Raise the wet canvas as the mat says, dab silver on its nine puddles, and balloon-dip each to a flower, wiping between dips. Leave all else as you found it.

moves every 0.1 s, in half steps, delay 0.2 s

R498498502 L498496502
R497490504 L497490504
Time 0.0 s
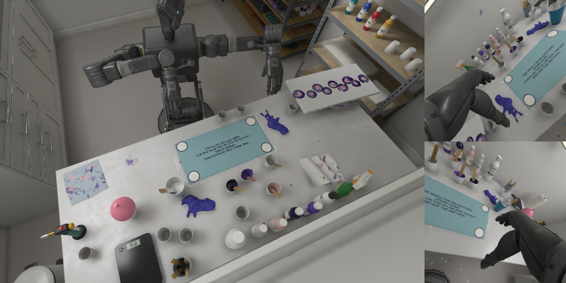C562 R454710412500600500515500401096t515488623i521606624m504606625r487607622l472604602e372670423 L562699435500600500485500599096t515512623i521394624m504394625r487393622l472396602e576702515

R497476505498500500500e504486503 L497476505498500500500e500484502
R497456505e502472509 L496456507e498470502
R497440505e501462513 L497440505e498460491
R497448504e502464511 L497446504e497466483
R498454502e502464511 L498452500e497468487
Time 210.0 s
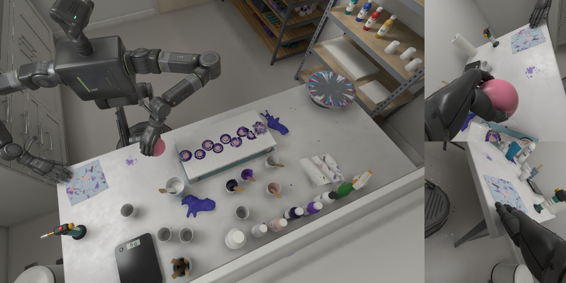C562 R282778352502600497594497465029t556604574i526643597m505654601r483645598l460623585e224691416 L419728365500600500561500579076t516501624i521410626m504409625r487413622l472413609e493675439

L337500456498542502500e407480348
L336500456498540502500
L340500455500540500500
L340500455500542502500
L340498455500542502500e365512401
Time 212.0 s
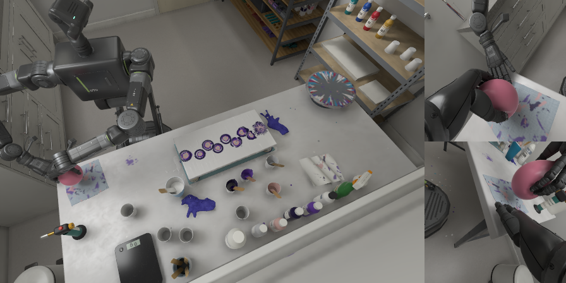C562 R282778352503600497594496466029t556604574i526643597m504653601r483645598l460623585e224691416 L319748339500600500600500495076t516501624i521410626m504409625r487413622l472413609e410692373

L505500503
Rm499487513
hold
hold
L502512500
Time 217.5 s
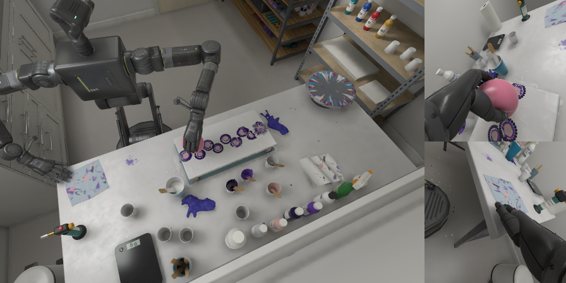C562 R282778353503600497594496466029t556604574i526643597m504653602r483645598l460623585e224691416 L478726371499600500524501597075t516500624i521410625m504410625r487414622l472414609e493681471

L685498552500446498500e487506542
L685500552500446500500e494506521
L683498552502448498500e499502504
L680494549500448498500
L657492542500456498500
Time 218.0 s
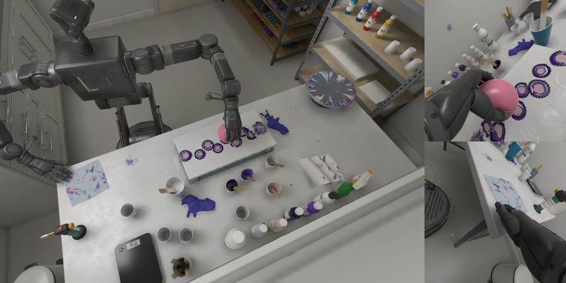C562 R282778353503600497594497466029t556604574i526643597m504653602r483645598l460623585e224691416 L518726383499600499485501599075t516500624i521410625m504409625r487414622l472414609e491682480

L618492530500466498500
Rm502489511 L572492517502478498500
L530494502
hold
L497498493
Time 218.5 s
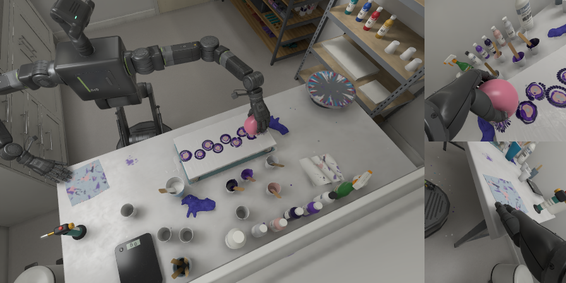C562 R282778353503600497594497466029t556604574i526643597m504653602r483645598l460623585e224691416 L549725393499600500456500590075t516500624i521410625m504409625r487414622l472414609e492682475

Rm501489510
L499500496
L497512495
L495528495
Rm501490511 L495550493
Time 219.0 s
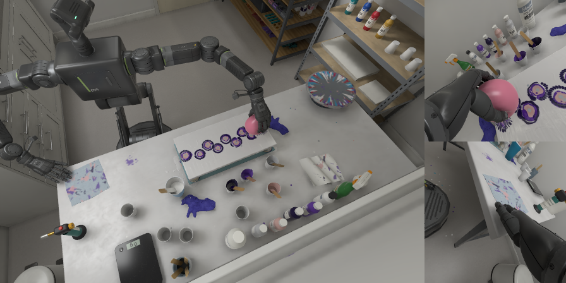C562 R282778353502600497594497465029t556604574i526643597m504653602r483645598l460623585e224691416 L549726392500600500456500590075t516500624i521410625m504409625r487414622l472414609e492682475

L495564493
L497568495
L498560498
Rm502489510 L498544498
L498528498
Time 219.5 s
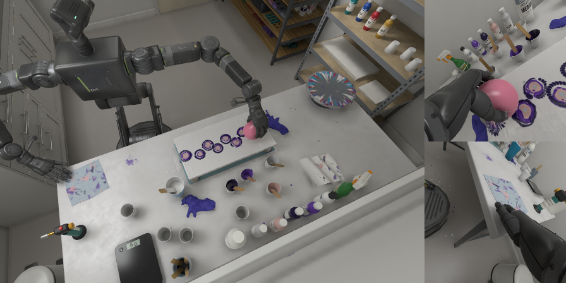C562 R282778353503600497594497465029t556604574i526643597m504653602r483645598l460623585e224691416 L548738392500600500457500590075t516500624i521410625m504409625r487414622l472414609e492682475

L498508498i500504500
L498492498
L498470500m500503500
L498452500t500493501
L493434496500502500500
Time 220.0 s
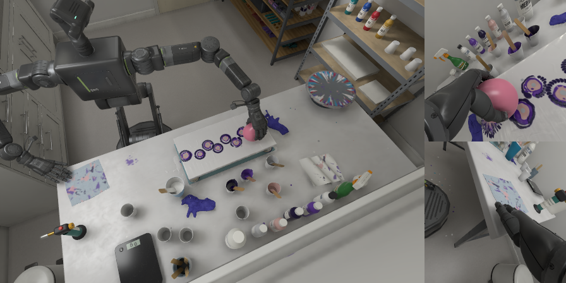C562 R282778352503600497594497465029t556604574i526643597m504653602r483645598l460623585e224691416 L548741391500600500457500590075t516500624i521411625m504410625r487414622l472414609e492682474

Rm501490510 L481426492500504500500
L446440485500514500500e496504520
L409464477500522498500e492506527
L374486468500530500500e492506529
L354496464500536500500e490500529
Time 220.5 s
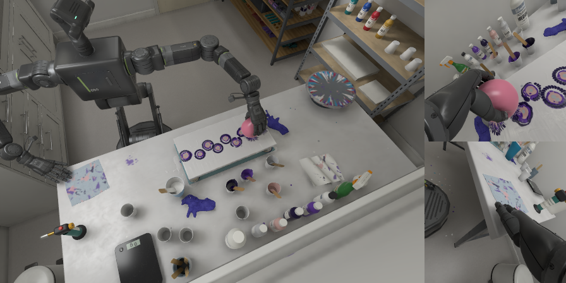C562 R282778353502600497594497465029t556604574i526643597m504653602r483645598l460623585e224691416 L542728390500600500462500592074t516500625i521411625m504410625r487414622l472414609e492681477

L348502463500538500500e494502517
L345504462500540500500
Rm502490511 L345500462502540502500
L345500462502540502500
L345500462502538502500
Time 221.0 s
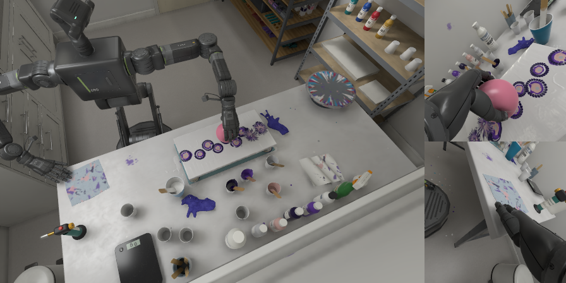C562 R282778353503600497594497465029t556604574i526643597m504653602r483645598l460623585e224691416 L508728382501600499490501600074t516500625i521411625m504410625r487414622l472414609e490682482

L345500462500538502500
L345500462500538502500
Rm501489510 L346500462500540500500
L348500463500538500500
L346500462500538502500
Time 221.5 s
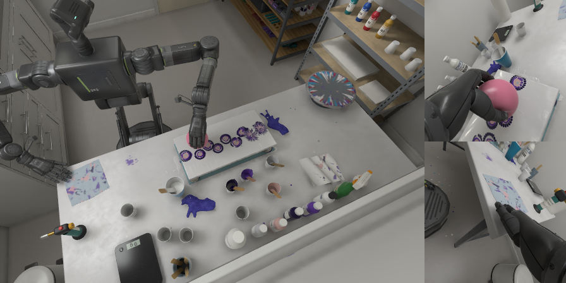C562 R282778353503600497594496465029t556604574i526643597m505654602r483645598l460623585e224691416 L471728374500600500522500598074t516500625i521411625m504410625r487414622l472414609e492681475

L346500462500538502500e508498389
L345500462500540502500e501490376
L348500463500538500500e491488367
L348500465500538500500
L346498464500538500500
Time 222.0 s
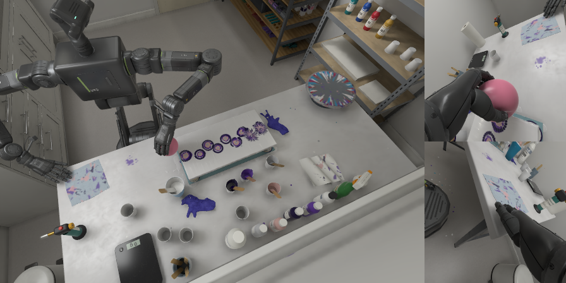C562 R282778352503600497594497466029t556604574i526643597m504653601r483645598l460623585e224691416 L431728365500600500554500584074t516500625i521411625m504410625r487414622l472414609e494680445

L348500463500538502500e451496353
Rm501489511 L346500462500538502500e436494354
L346500464500538502500e423496360
L346498464500538500500e405500364
L350500465500538500500e397502377
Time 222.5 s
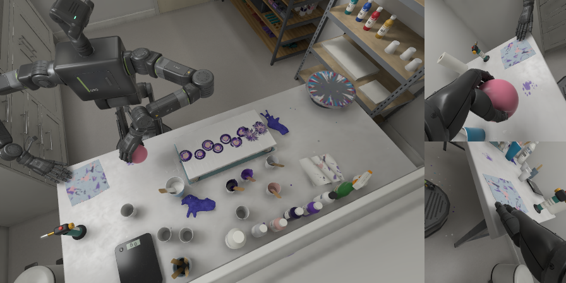C562 R282778352503600497594497466029t556604574i526643597m505654601r483645598l460623585e224691416 L398728357500600500576500565074t516500625i521411625m504410625r487414622l472414609e485679417

Rm500489512 L348498465498538502500e386502389
L350500467500538502500e377506401
L348500467500538502500e367510411
Rm499488512 L352504465500538500500e360516424
Rm499488512 L358518465498538502500e359526440
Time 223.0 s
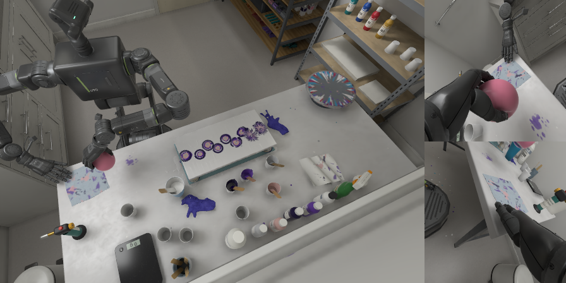C562 R281778352503600497594496466029t556604574i526643597m505654601r483645598l460623585e224691416 L357728349501600501594499535074t516500625i521411625m504410625r487414622l472414609e453680383

L368538467498538502500e362540457
L383570472500538502500e369560473
Rm499488511 L401590477500536502500e378570487
L424588482500530502500e398562497
L450564486498522502500
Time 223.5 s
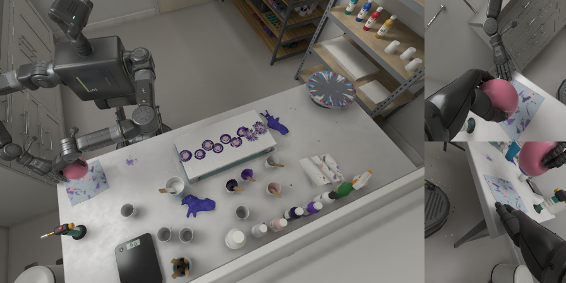C562 R282778352503600497594496466029t556604574i526643597m505654602r483645598l460623585e224691416 L326740342500600501600500505074t516500625i521411625m504410625r487414622l472414609e420690373

L475534491
Rm498487512
hold
hold
hold
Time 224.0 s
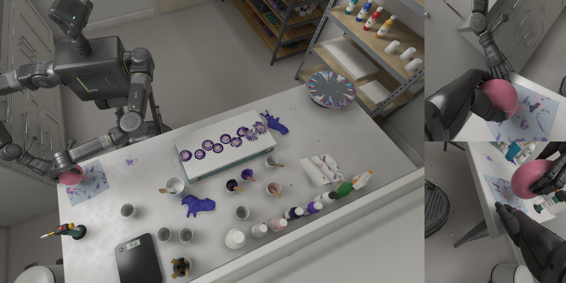C562 R282778352503600497594496466029t556604574i526643597m504653601r483645598l460623585e224691416 L319748340500600500600500495074t516500625i521411625m504410625r487414622l472414609e411696374

L502514500
L504528503
L503550505
L505558503
Rm500488513 L518556500
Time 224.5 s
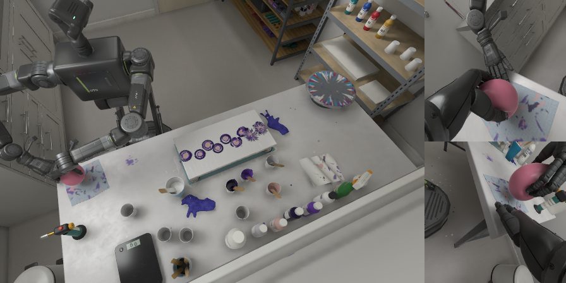C562 R282778352503600497594496466029t556604574i526643597m504653601r483645598l460623585e224691416 L320753340500600500600500495074t516500625i521411625m504410625r487414622l472414609e411699374

L537538491
L565518483
L584508479e561500502
L597500475
Rm499487512 L593494476
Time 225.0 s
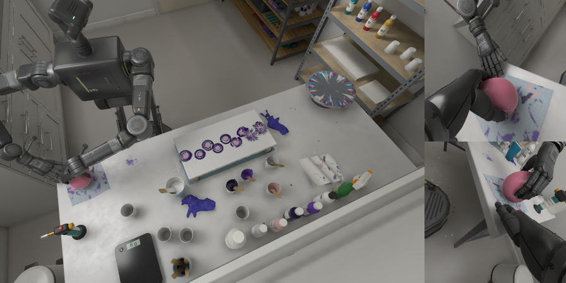C562 R282778353503600497594496466029t556604574i526643597m504654602r483645598l460623585e224691416 L329761338499600500600501495074t516499625i521410625m504410625r487414622l472414609e418704376

L567480483t499494500
L530466494
L472464507
L425472519
L394490529r501503500l500501500e419486487
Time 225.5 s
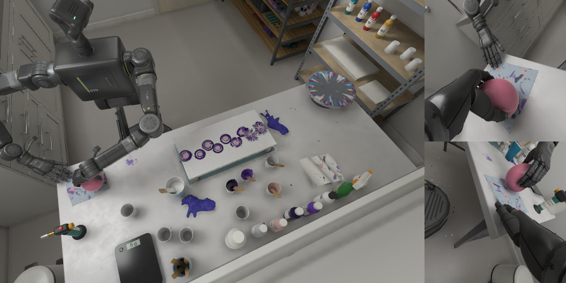C562 R282778352503600497594496466029t556604574i526643597m504653602r483645598l460623585e224691416 L341756335500600500600500495074t516499624i521411625m504410625r487414622l472414609e427702376

L398504528
L428522520i500504501
L461534512
L489528504
Li500504500
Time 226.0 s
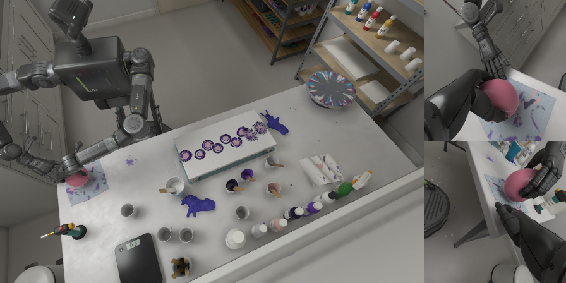C562 R282779352503600497594496466029t556604574i526643597m504654601r483645598l460623585e224691416 L321759340500600500600500495073t516499624i521411626m504410625r488414622l472415609e411702375

hold
Rm500487512
hold
Rm500487513 L515504497
L537508491
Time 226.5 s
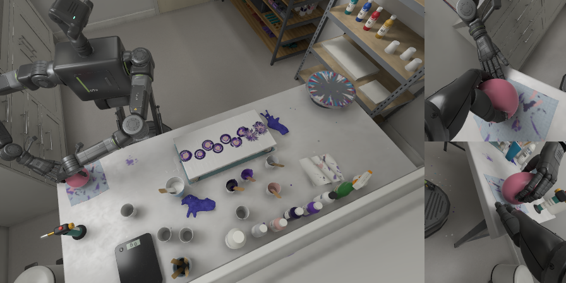C562 R282778352503600497594496466029t556604574i526643597m504654601r483645598l460623585e224691416 L320760340500600500600500495073t516500624i521412626m504411625r488414622l472415609e411703375

L565510483
L586506477
Rm500486513 L597500475e569496504
L595490477
L582466480
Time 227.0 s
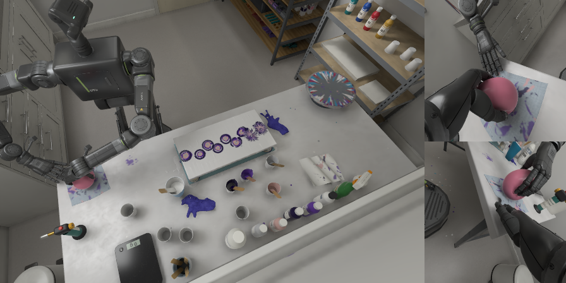C562 R282778352503600497594496466029t556604574i526643597m504654601r483645598l460623585e224691416 L334761337499600500600501495073t516499624i521411625m504410625r488414622l472415609e422704376

L565436483
L556404495500494498500
L563382509500482498500e578430510
L589374522500468500500e609420527
L617380536500456500500e635420550
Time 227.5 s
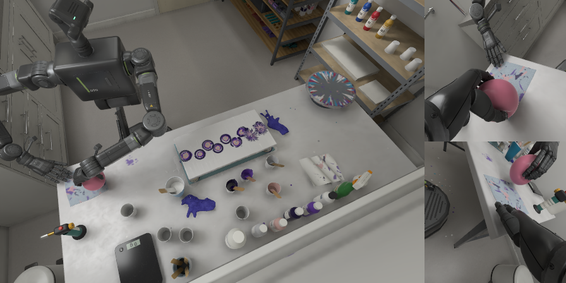C562 R282778352503600497594496466029t556604574i526643597m505653602r483645598l460623585e224691416 L350745334500600500600500500073t516499624i521412626m504411625r488414622l472415609e437695377

L643408548502450500500e646438575
L664444556502446500500e652458603
Rm499487512 L677476561502446500500e647478628
L685494565502446500500e636486651
L689498565502446500500
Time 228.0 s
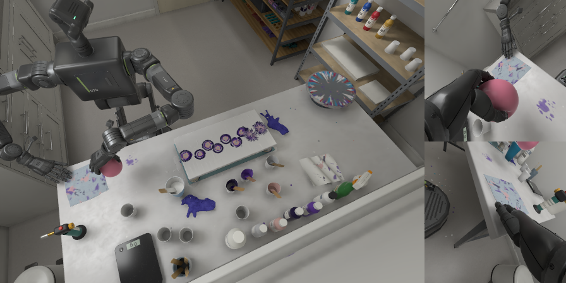C562 R282778352503600497594496466029t556604574i526643597m505653602r483645598l460623585e224691416 L384726345500600499592501539073t516499624i521412626m504411625r488414622l472415609e471682397

Rm499488512 L689500563502446500500
L687500563502446498500
L687502563502446498500
L689502562502446498500
L688502561502446498500
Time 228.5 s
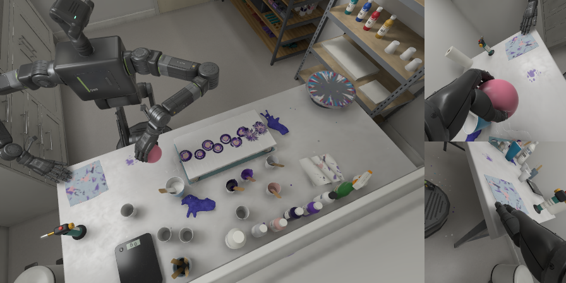C562 R282778352503600497594496466029t556604574i526643597m504653602r483645598l460623585e224691416 L429726361499600499566501575073t516499624i521412626m504411625r488414622l472415609e493682439

L689502562502446498500
L688500561500446498500
Rm501488511 L688500561500446498500e478498616
L686500561500448500500e476502589
L688500561502446500500e477506573
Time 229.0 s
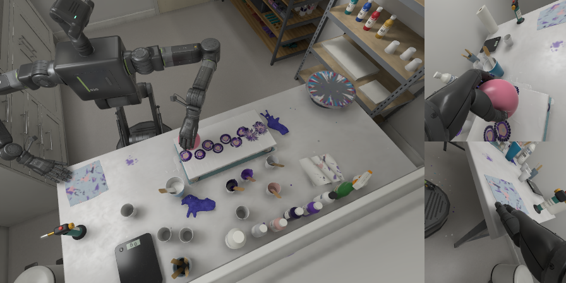C562 R282778353503600497594496466029t556604574i526643597m503653602r483645598l460623585e224691416 L469726374500600499531501595073t516499624i521412626m504411625r488414622l472415609e493681470

L688500561502446498500e481502553
L682498560502446498500e487502532
L678494557500448498500e495502513
L657492551500454498500
L621490537500466498500
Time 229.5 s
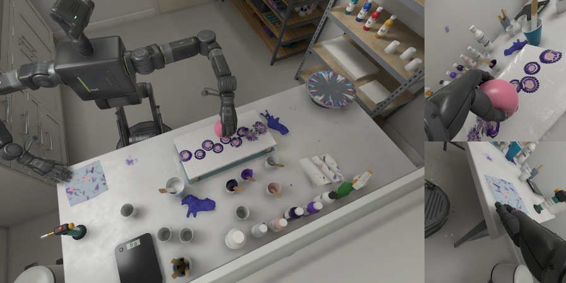C562 R282778353503600497594497466029t556604574i526643597m504653602r483645598l460623585e224691416 L518726391499600499483500599073t516499624i521412626m504410625r488414622l472415609e488681487

Rm502489511 L573494521502478498500
L533494507
hold
hold
hold
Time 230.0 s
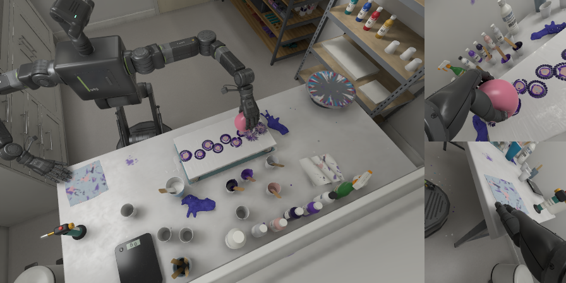C562 R282778353503600497594497466029t556604574i526643597m504653602r483645598l460623585e224691416 L535725397499600500466500594073t516499624i521412626m504410625r488414622l472415609e489681486

hold
hold
L495498495
L493498493
hold
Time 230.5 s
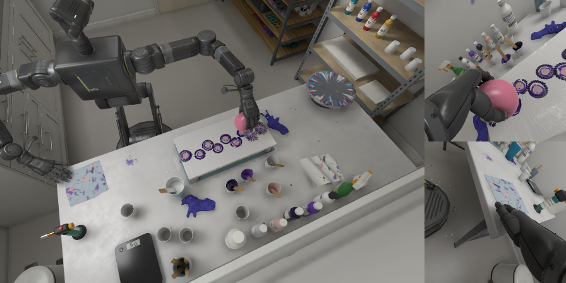C562 R282778353503600497594497465029t556604574i526643597m504653602r483645598l460623585e224691416 L535725397500600500466500594073t516499624i521412626m504410625r488414622l472415609e489681486

hold
hold
L499512496
L499528496
Rm502489511 L499548496
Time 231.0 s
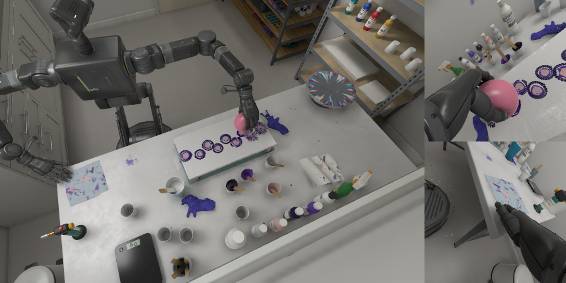C562 R282778353503600497594497465029t556604574i526643597m504653602r483645598l460623585e224691416 L535725396500600500466500594073t516499624i521412626m504410625r488414622l472415609e489681485

L498562498
L498566498
L498560498
L498546498
L498530498
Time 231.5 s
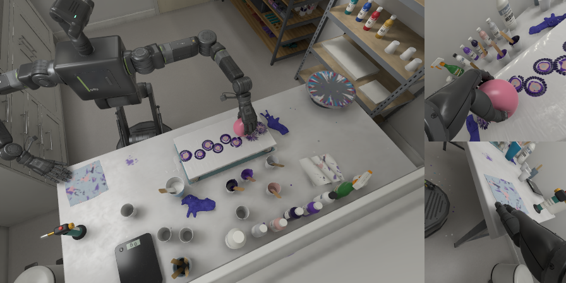C562 R282778353503600497594497465029t556604574i526643597m504653602r483645598l460623585e224691416 L535738396500600500466500594073t516499624i521412626m504410625r488414622l472415609e489681485

L498512498
Rm501489511 L498496498
L498478498
Rm501489511 L498460498
L496440497e496506509
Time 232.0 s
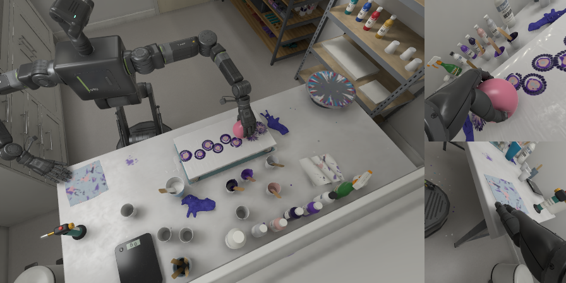C562 R282778353503600497594497465029t556604574i526643597m504653602r483645598l460623585e224691416 L535742396500600500466500594073t516499624i521412626m504410625r488414622l472415609e489681484

L491430496500502500500
L464436488500510500500
L431454480500518500500
L394478470500526500500
L368494465500532500500
